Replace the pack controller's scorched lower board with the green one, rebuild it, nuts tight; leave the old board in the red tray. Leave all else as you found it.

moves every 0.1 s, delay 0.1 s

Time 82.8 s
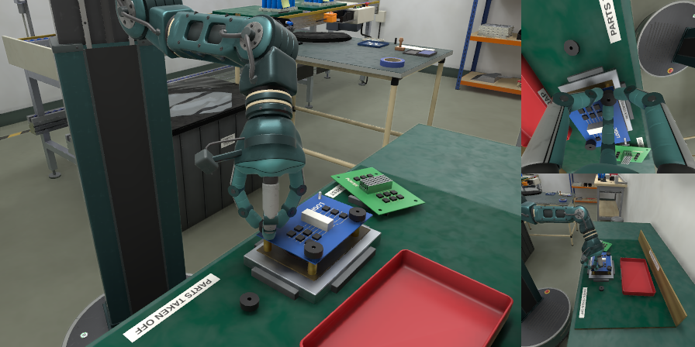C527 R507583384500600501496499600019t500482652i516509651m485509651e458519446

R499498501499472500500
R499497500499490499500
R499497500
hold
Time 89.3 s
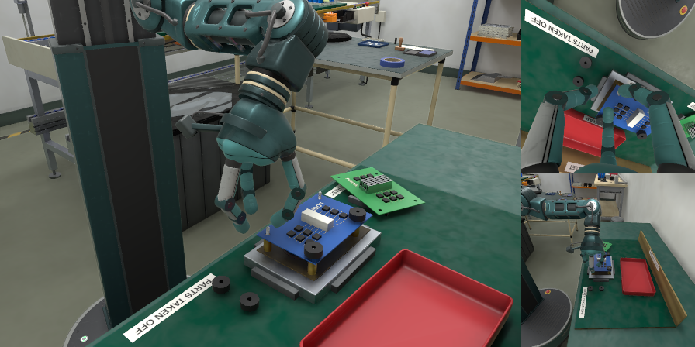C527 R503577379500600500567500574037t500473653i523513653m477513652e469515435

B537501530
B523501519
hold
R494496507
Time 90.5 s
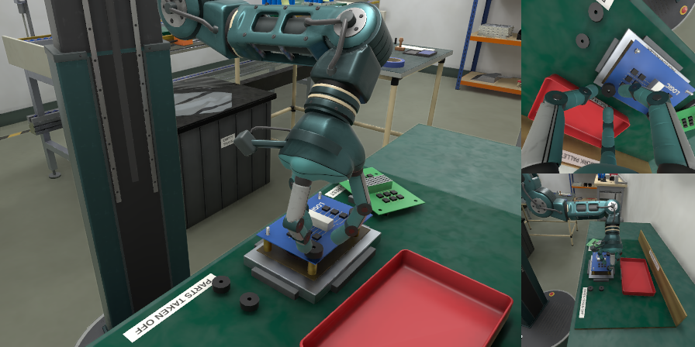C527 R522578371500600500560500580037t500473653i523513653m477513652e480515425

R500502499500507500500
R501503498500514500500
R501503499500516500500
R500502501500516500500
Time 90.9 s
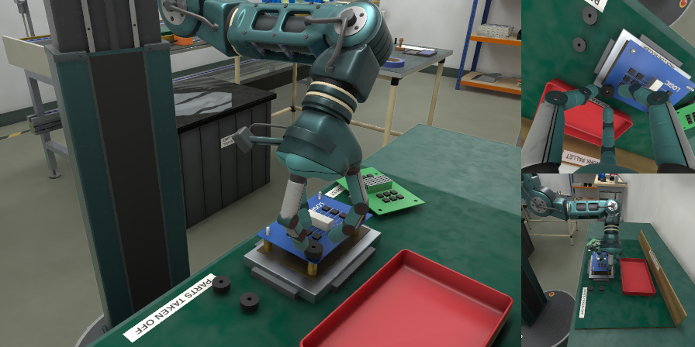C527 R522578371500600500568500574037t500473653i523513653m477513652e481514424

R499501501500516500500
R499502500501516500500
R501502499501515500500
R501502499500514501500
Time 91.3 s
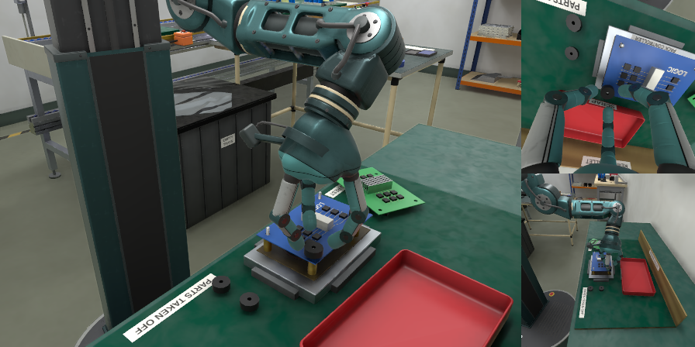C527 R522579372501600500584500555037t500473653i523513653m477513652e485512421

R500501500500509501500
hold
R500500500
R500500500
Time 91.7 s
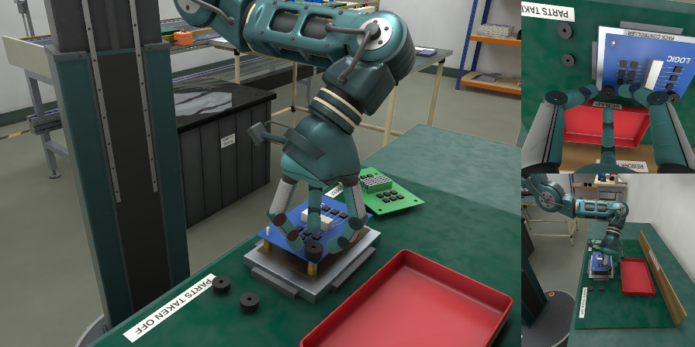C527 R522580371500600500590500543037t500473653i523513653m477513652e487510419

hold
hold
hold
R500504500
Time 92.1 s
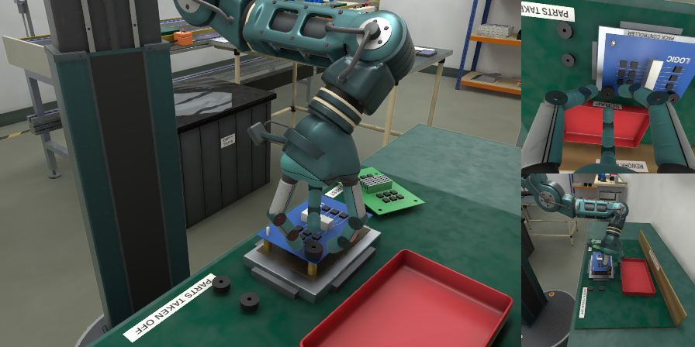C527 R522580371500600500590500543037t500473653i523513653m477513652e487510419

R499508500500501499500
R499509500
R499508500500500500500t500503500i497498500m502499500
R500505500t500505500i495497500m507496500
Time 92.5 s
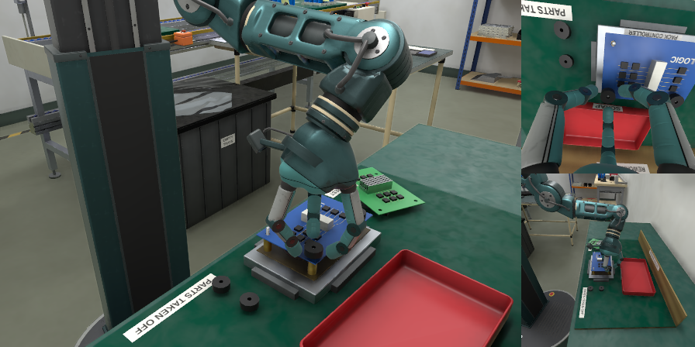C527 R522583371500600500591500542037t500473653i523513653m477513652e487509419

R501503500t500505500m508495500
Rt500505500i496497500m504498500
Rt500505500i496498500m504498500
Rt500501499i499500499m502499499
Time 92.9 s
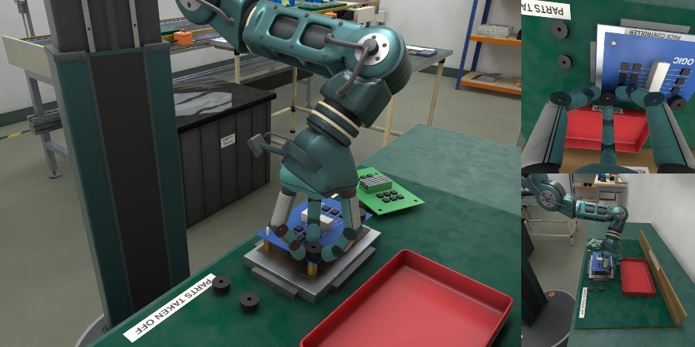C527 R522584371500600500591500542025t500479653i519511652m482510653e488509418

Rt500506497i492495496m510494495
Rt500513493i484491490m518490489
Rt500518491i478487486m524486485
Rt500516492i481489489m521488487
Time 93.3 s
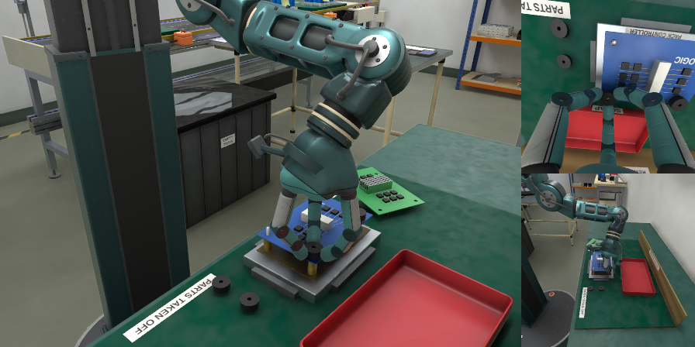C527 R522584371500600500591500542020t500482652i516509651m484509652e488509418

hold
Rt500518490i480488487m523487485
Rt500517491i481489488m521487486
Rt500519490i478487486m524486484
R499499500t500521488i476486483m527484481
R499499500500488500500t500523487i474485482m528483480
R499499500500466500500
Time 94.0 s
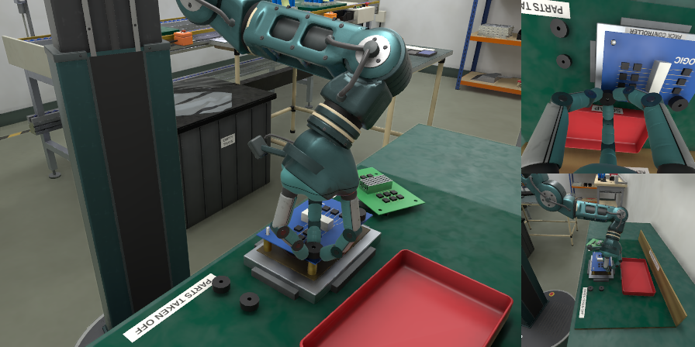C527 R522584371500600500590500544018t500482651i515508650m485508651e488509418

R499499500500450500500
R499499500500445500500
R499499500499445499500
R499499500499445499500
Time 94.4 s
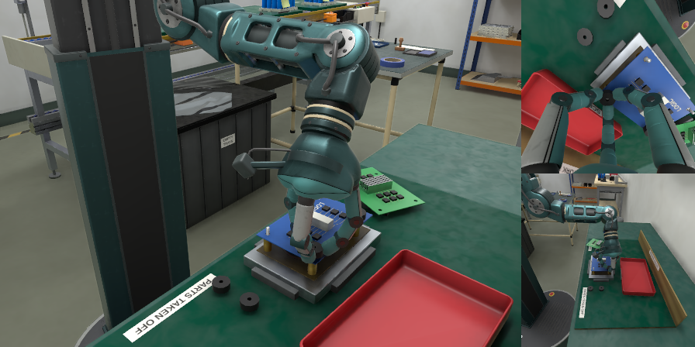C527 R522584371500600501537499593018t500482651i514508650m485508651e479516426

R499499500500447499500t500512494i487492492m515491491
R499499500500450500500t500501500i500500501m501500500
R500499499499458499500t500499500i501500500m499500500
R500497499499478499500t500499500i501501500m499501500
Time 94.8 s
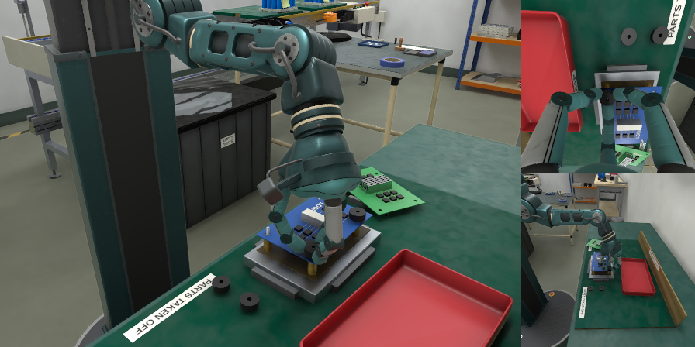C527 R522584371499600501469499595019t500481651i515509651m485509651e468520432

R500497500500501499500t500498499i501501499m499501499
R500498500500525500500t500498499i502501499m499501499
R501499500500542500500t500497499i503502499m497501499
R501499500500548500500i503501500
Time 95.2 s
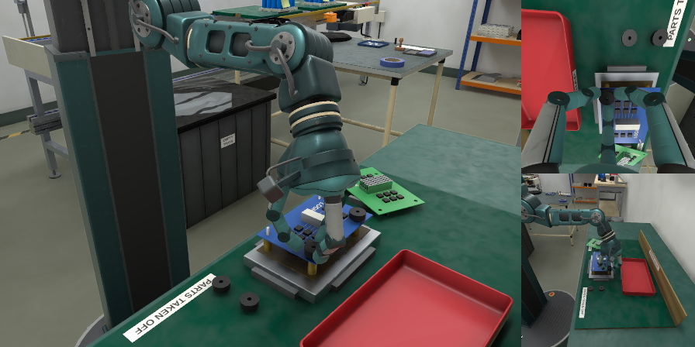C527 R522583371500600500475499597025t500478651i517510650m482510651e467520432

R501499500500549500500t500498500m497501500
R501500500500549500500t500498501i503501501m497502501
R501500499500549500500i503502501
R501500499500549500500t500498501i503502502m498501501
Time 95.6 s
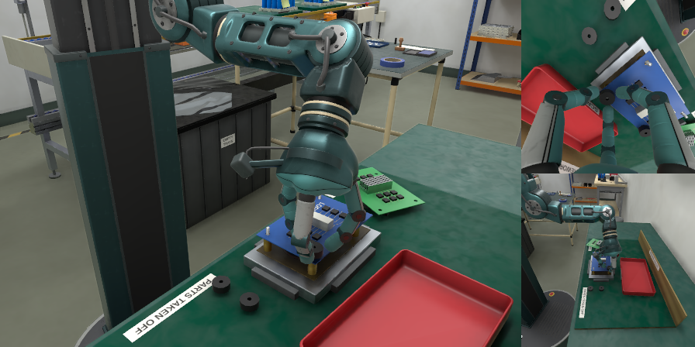C527 R522583372500600500539499592031t500476651i520511651m479512651e477517427

R501500500500549500500
R500500500500548500500
R500499500501548500500
R500499499501549500500
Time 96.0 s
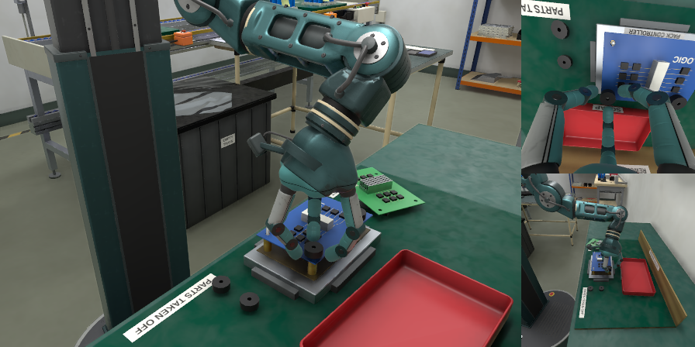C527 R522583371501600500594499533035t500474652i523513653m478513652e487510419

R500500499500549501500
R500500499500549500500
R500499500500549500500
R499499500501549500500
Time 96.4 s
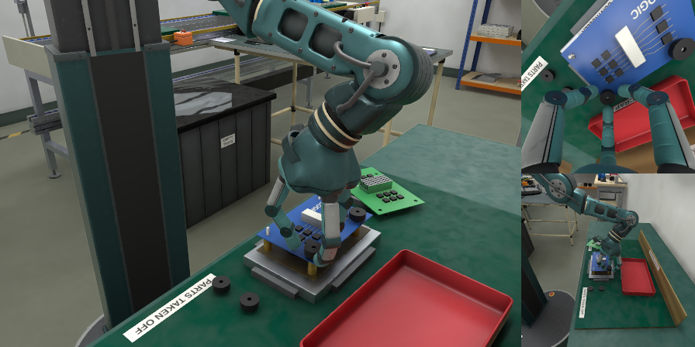C527 R522583371500600499595499469035t500474652i523513653m478513652e494500408

R499500499501542500500t500503500i496498500m503498500
R499501499500524500500t500504500i495497500
R500501500m504498500
Rt500504501i495497500m504498501
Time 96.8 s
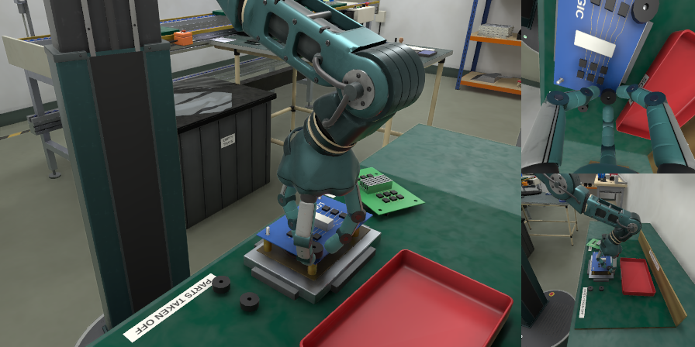C527 R522583371500600500561500421029t500477652i519511653m480512652e493496401

Rt500504501i497498500
Rt500501500i498499499m501499500
Rt500505497i491495495m509495495
R499500499500494500500t500502499i498499499m502499499
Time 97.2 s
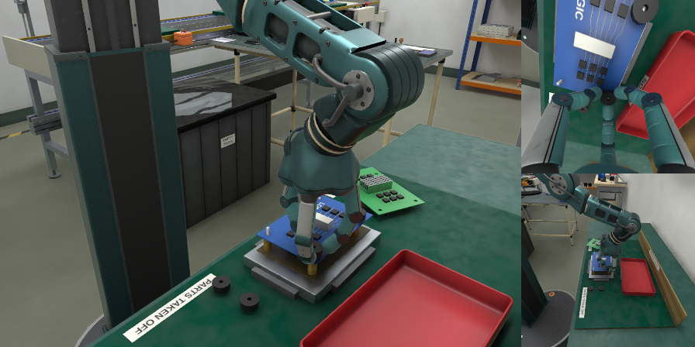C527 R522583371500600500562500421023t500480653i517510653m482510653e493496401

R500500500500475500500t500499500i499500500
R500500500500458500500t500502499i495497498m504497498
R500500500500452500500t500507497i489494495m510494495
R500500500500451500500t500511496i486492493m514492493
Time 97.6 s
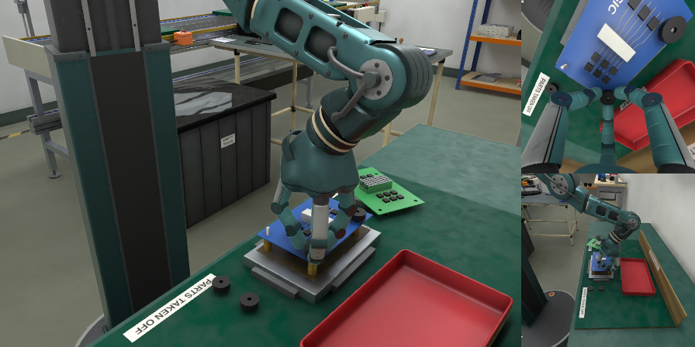C527 R522583371500600500589500455022t500481652i517510652m484509652e495497404

R500500500500451500500
R500500500499450500500t500509496
R500500500499450500500i487492493
R500500500500451500500
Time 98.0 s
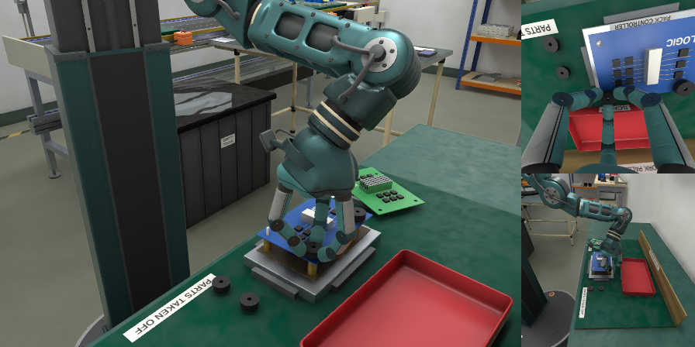C527 R522583371501600500596499528019t500482652i516509652m484509652e490506415

R500500500500451500500
R500500500499451500500
R500500501499451500500
R500500501500451500500
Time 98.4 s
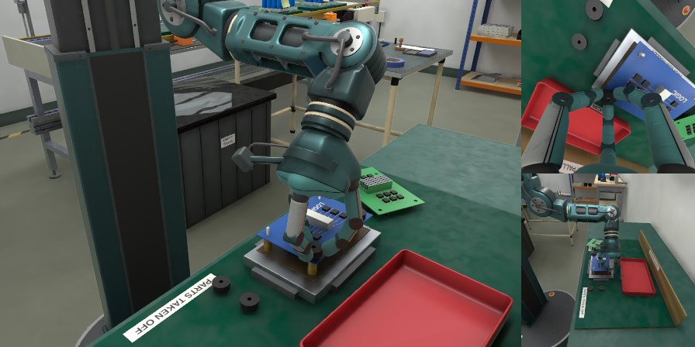C527 R522583371500600500551500586019t500482652i516509652m484509652e481515425

R500500500500451500500
R500500501500451499500t500506498i491495496m508495496
R500500501500452499500t500501499i498499499m502499499
R500500500500458500500t500499500i501500500m499500500
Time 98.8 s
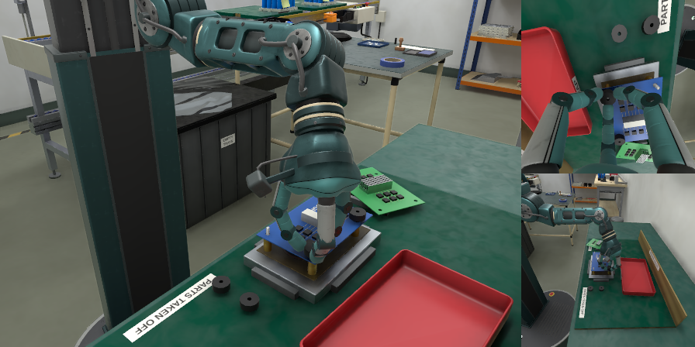C527 R522583371500600500488500599020t500482652i516509652m484509652e470519431

R500499500499476500500t500499500i501501500m499501500
R500499500500499500500t500498500i501501500m498501500
R500499501501524500500t500498500i502501500m498501500
R500500501500541500500t500495500i505503500m495503500
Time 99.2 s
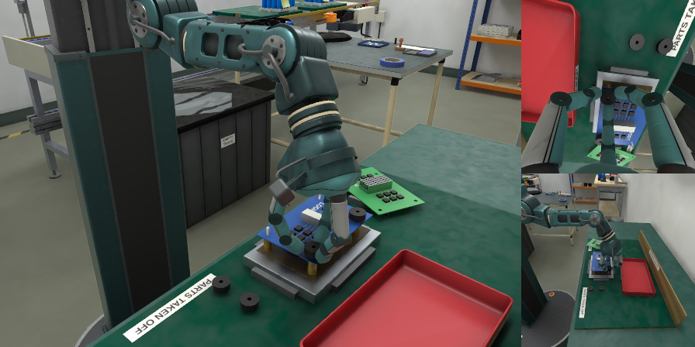C527 R522583371500600500458500591024t500479652i518510653m482510652e466520432

R500501500500550500500
R500500499500553500500t500496500
R500499499500554500500
R501499500500554500500
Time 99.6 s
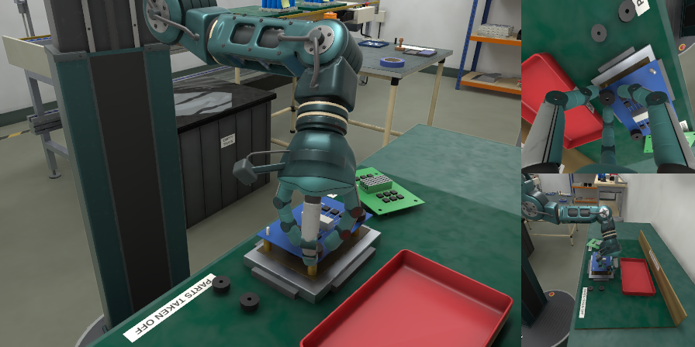C527 R522583371501600500532499595035t500474652i522513653m478513652e474518429

R501500500500554501500
R501500500500554501500
R500500499501554500500
R500500499501554500500
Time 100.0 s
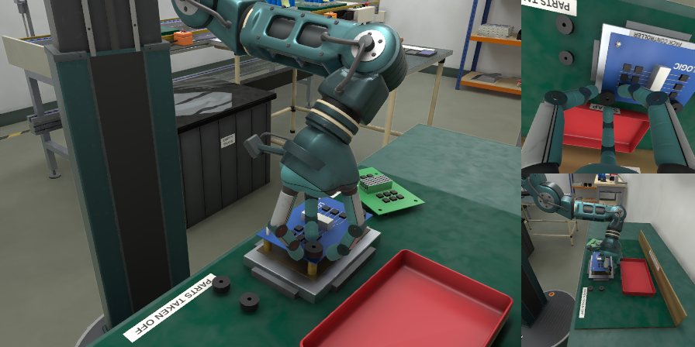C527 R522583371500600500587500550035t500474652i522513653m478513652e486510420

R500499499500553500500
R500499499500553500500
R499500500501554500500
R499499500501554500500
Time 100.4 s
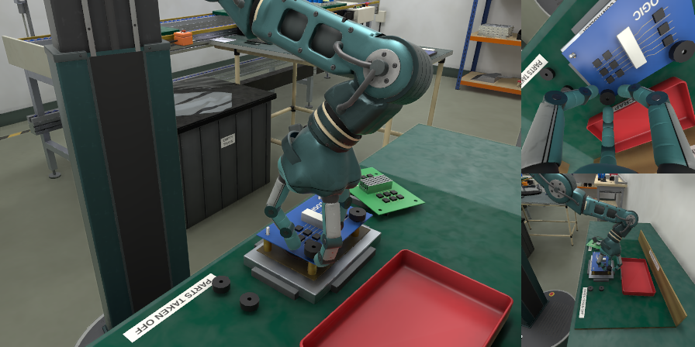C527 R522583371501600500596499471035t500474652i522513653m478513652e494500408

R499499499500554500500
R500500499500554500500
R500500500500554500500
R499500500500554500500
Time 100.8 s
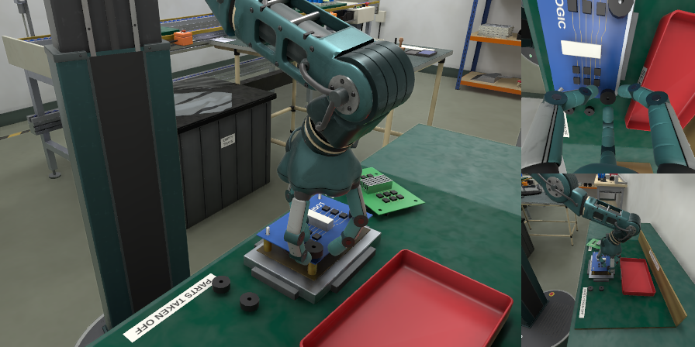C527 R522583371500600499544500410035t500474652i522513653m478513652e491498401

R499500500501553499500
R500500500500553499500
R500500501500554500500
R499501501500554500500
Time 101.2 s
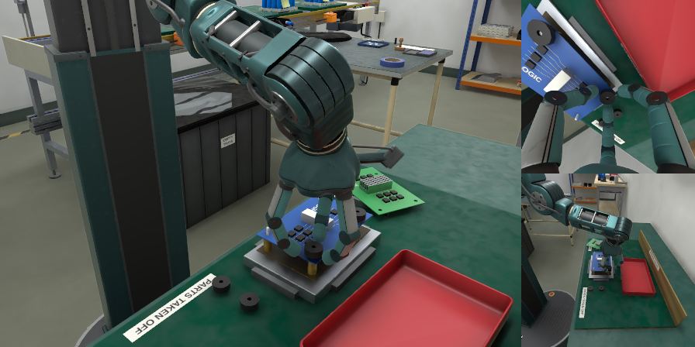C527 R522583371500600499455499411035t500474652i522513653m478513652e479507407

R499501501500554499500
R499500501500553499500
R499500501500553500500
R500500501500551500500t500501500i498499500m502499500
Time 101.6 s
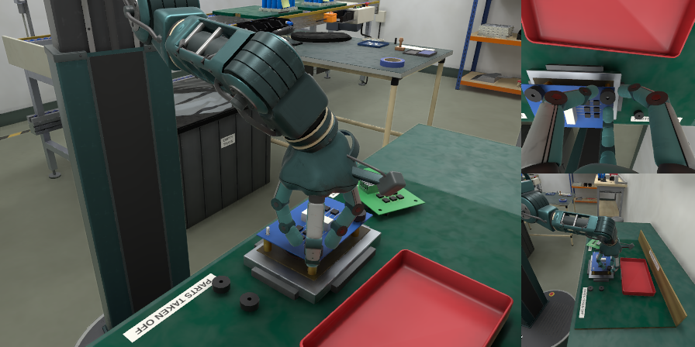C527 R522583371500600500404500472035t500474652i522513653m478513652e470516419

R501501500500534499500t500504500i495497500m504498500
R501502500
Rt500504501i495497500m504498500
R500501500500500501500t500504501m504498500
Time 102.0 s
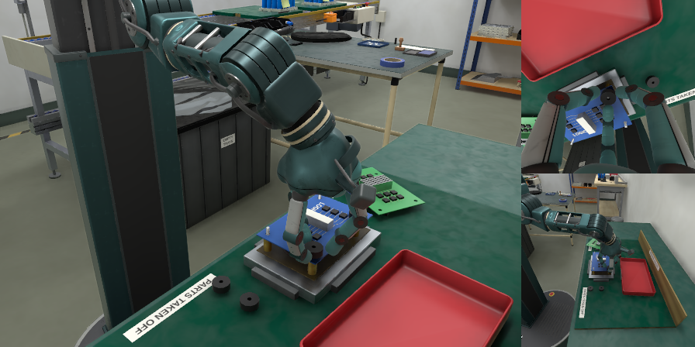C527 R522583371501600500401501512027t500477652i518511653m481511652e466519427

Rt500502500i499499500m501499500
Rt500503498i495497497m504497498
R499500500500497500500t500505497i491495496m507496496
R499500500500479500500t500504498i493496497m505497497
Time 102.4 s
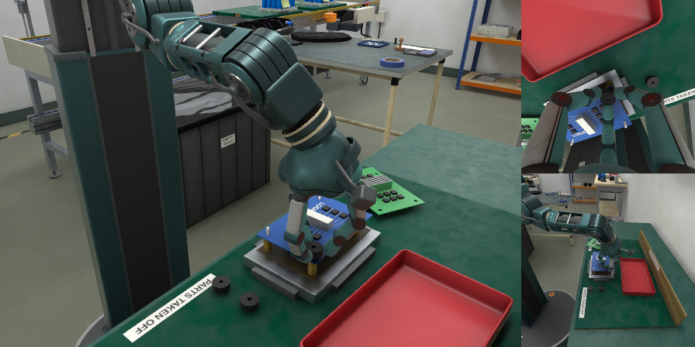C527 R522584371500600500401500512022t500480652i516509652m484510652e466519427

R500500500500458500500t500504498i493496497m506497497
R500500500500448500500t500506498i492495496m506496497
R500499500500446500500t500507497i490494495m508495496
R500499500500446500500i489493494m509494496
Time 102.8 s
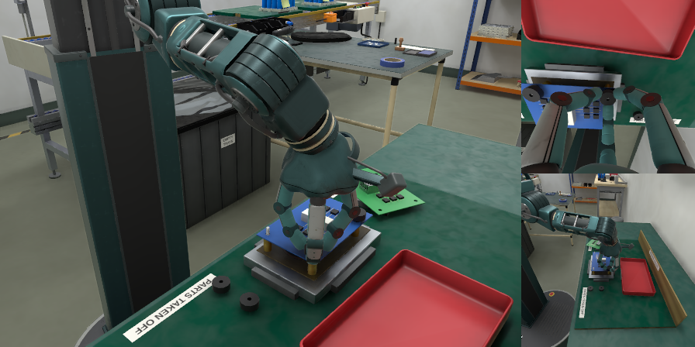C527 R522584371500600500413500451020t500480652i516509652m484509651e470516419

R500499500500446500500t500508496i488493493m510494495
R500499500501446500500t500509496i487492493m511493494
R500499500501446500500
R500499500500446500500
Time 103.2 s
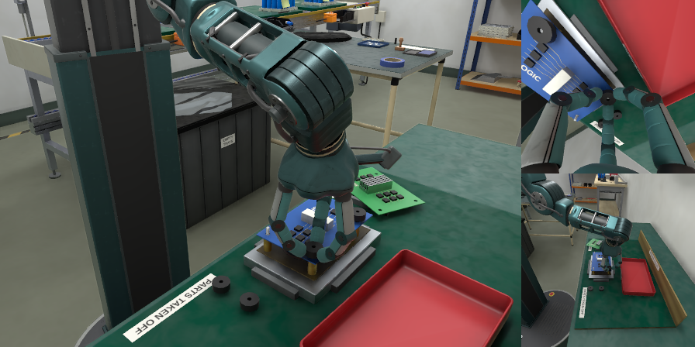C527 R522584371500600500466500406020t500481651i515509652m485509651e479507407

R500499500500446500500
R500499500500446501500
R500499501500446501500
R500499501500446500500
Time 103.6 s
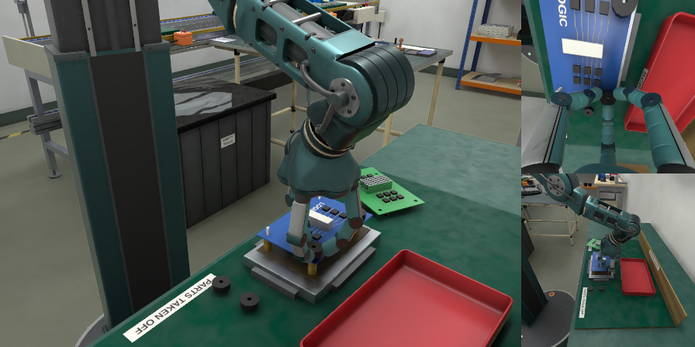C527 R522584371500600500555500417020t500481651i515509652m485509651e491497400

R500499500500445500500
R500499501499446500500
R500500501499446500500
R500500501500446500500
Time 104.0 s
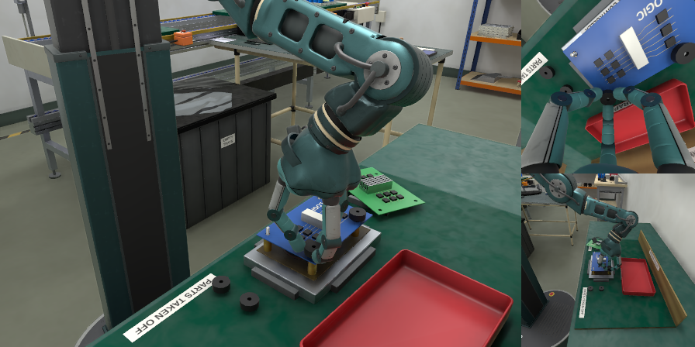C527 R522584371500600500596500474020t500481651i515509652m485509651e494500408

R500499500500446500500
R500500500499446500500
R500500501499445500500
R499499501499446499500
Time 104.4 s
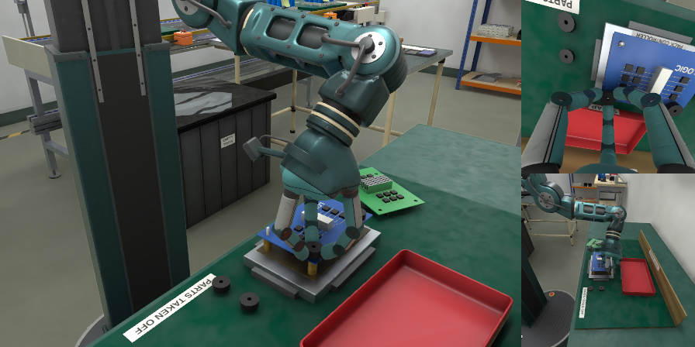C527 R522584371500600501579500561020t500481651i515509652m485509651e486510420

R499500501500446499500
R499500500500446500500
R499500501500446500500t500506498i490493495m509494496
R499500501500448499500t500502499i496497498m503498498
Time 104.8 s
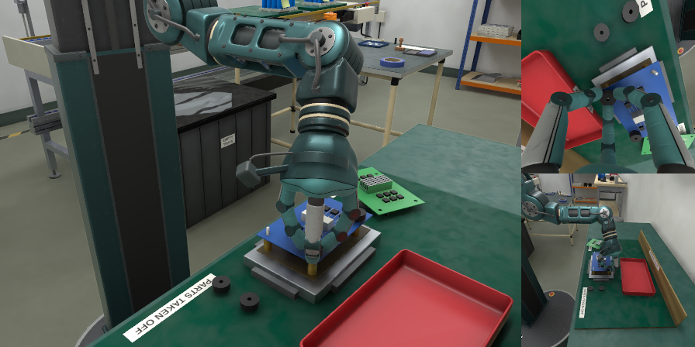C527 R522584371499600501519499598020t500481651i515509652m485509651e474518429

R499500500500452499500t500499500i501500500m499500500
R500499500500467499500
R500499500t500499500i502501500m499501500
R500499500500511499500t500498500i502501500m498501500
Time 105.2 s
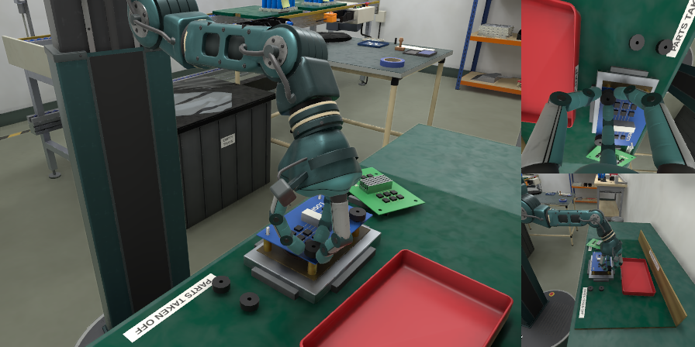C527 R522583371499600500452500588023t500479652i517510652m483510652e467520432

R500499501501533499500t500496500i503502500m497502500
R500500501501545499500t500497500
R500501500500551500500t500497500i504502500m497502500
R501500500500554501500
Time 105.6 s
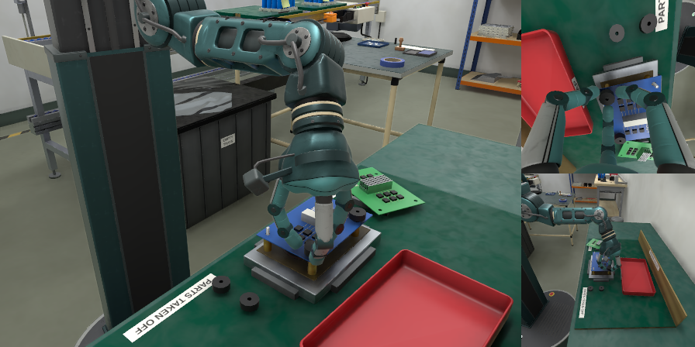C527 R522583371501600501501499600030t500476652i519511652m480512652e470519431

R502499499500554500500i503502500m498501500
R501500499500555500500t500499500
R501500500500555500500
R500499500501554500500m499501501
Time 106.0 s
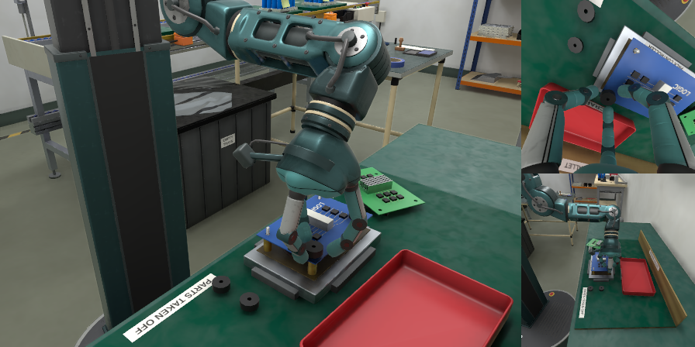C527 R522583371501600500574500567035t500474652i523513652m478513652e482514424

R500499500501554500500
R500500499501555501500
R500500499501554501500
R500499499500554500500
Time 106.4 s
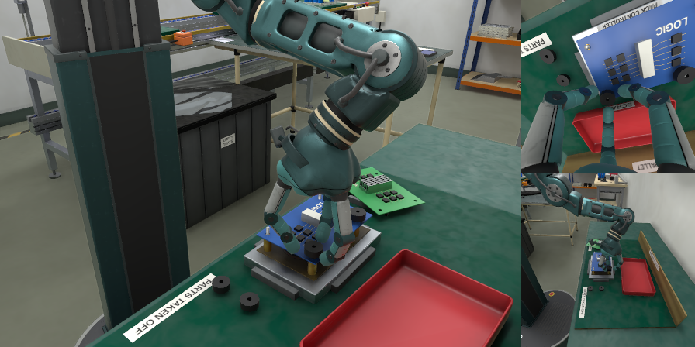C527 R522583371500600500600500490036t500474652i523513652m477513653e492504412

R499500500500555500500
R499500500500554500500
R499499499500554500500
R499500499501554500500
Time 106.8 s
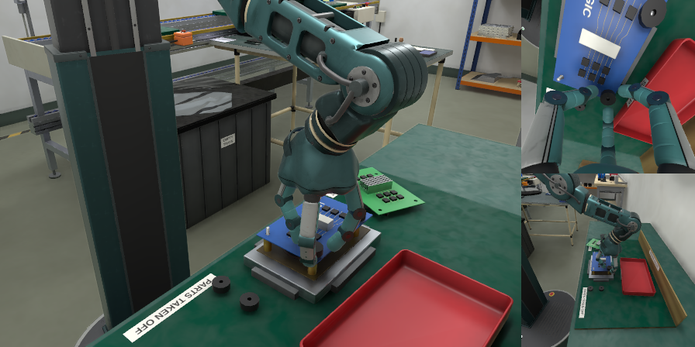C527 R522583371500600499561500420036t500474652i523513652m477513653e493497402

R500500500501555499500
R500500500500555499500
R499500501500554500500
R499500501500554500500
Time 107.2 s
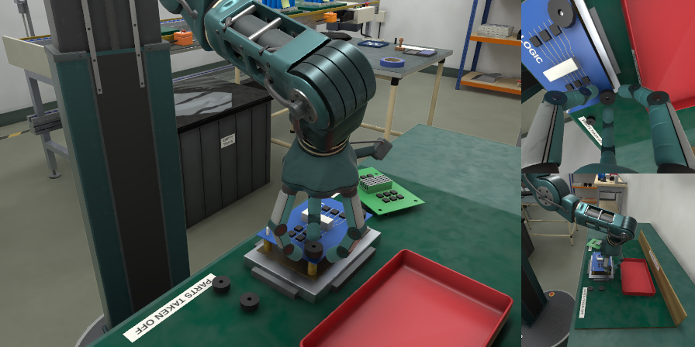C527 R522583371500600500482500402036t500474652i523513652m477513653e483504404

R500500501500554500500
R500500501500555500500
R499500500500555499500
R499501500500554499500
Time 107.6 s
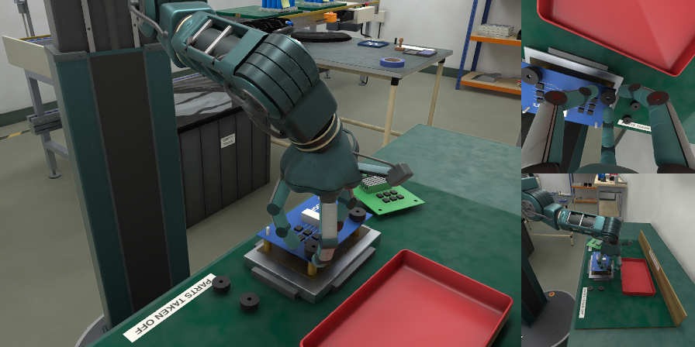C527 R522583371499600500415500447036t500474652i523513652m477513653e473513414

R499501501500554500500
R500500501500553500500
R501500501499550500500
R501500500499545500500t500502501i498499500m503498500
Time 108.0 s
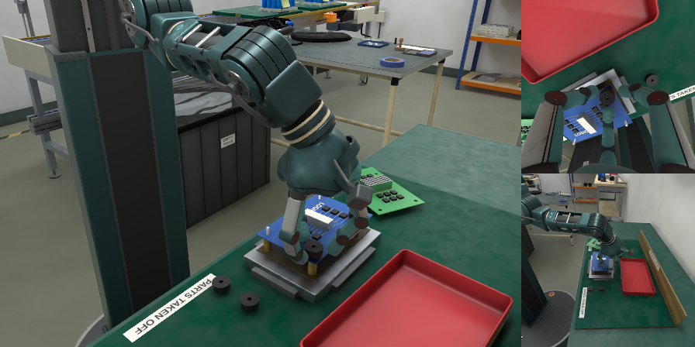C527 R522583371500600501403500525036t500474652i523513652m477513653e466519427

R501501500500527500500t500504501i496498500m505497500
R500502501500509500500t500504500
Rt500506500i496498500m505497500
R500500500500500500500i496498500
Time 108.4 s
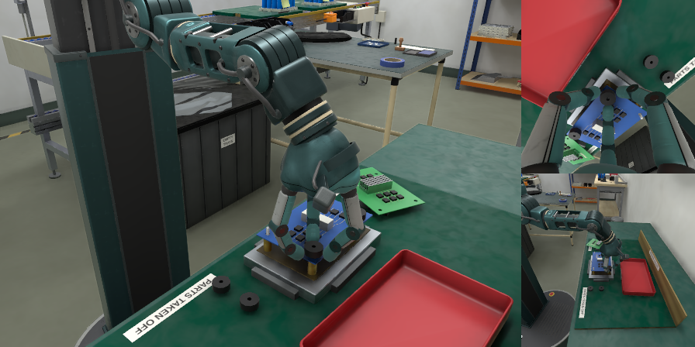C527 R522583371500600500417500556029t500477653i520512652m481511653e465520431

R500500500t500502499i497498499m504498498
Rt500505497i493496497m508496496
R500500500500497500500t500507496i491495495m510494495
R500500500500480500500m509495496
